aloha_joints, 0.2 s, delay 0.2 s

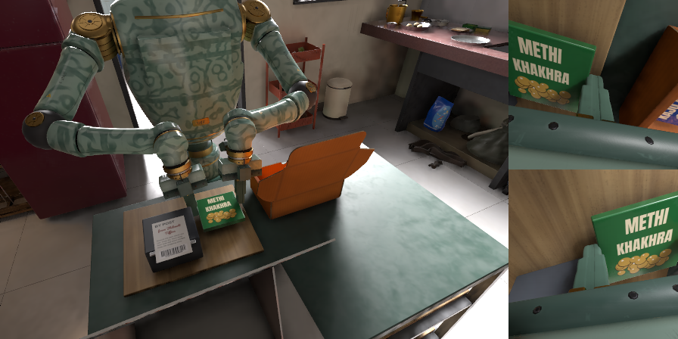R joints 64 34 -81 104 81 -93 101, 468 -114 860, 21 10 -97, 5 99 11, 0. L joints 59 16 -72 93 78 -103 99, 476 17 861, 20 -12 -97, 5 99 -11, 0. Torso joints 351. Base. Camera 1028 -165 1412, -73 30 -61, 39 92 -2
[1.022, 0.284, -1.262, 1.623, 1.363, -1.805, 1.731, 0.00, 1.125, 0.594, -1.412, 1.817, 1.410, -1.620, 1.768, 0.00, 0.351, 0.000, 0.000, 0.000]

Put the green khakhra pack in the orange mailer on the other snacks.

[1.110, 0.374, -1.220, 1.776, 1.545, -1.919, 1.820, 0.00, 1.249, 0.534, -1.402, 1.871, 1.572, -1.743, 1.900, 0.00, 0.351, 0.000, 0.000, 0.000]
